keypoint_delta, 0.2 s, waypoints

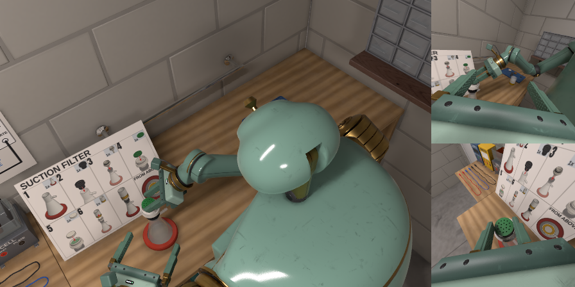R -261 972 589, -76 64 -10, -14 -1 99, 40. L -208 846 397, 29 7 95, 96 -3 -29, 110. Camera 1187, -5 77 63, 100 7 0

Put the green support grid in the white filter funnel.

R501507501499499505500500496 L500500500
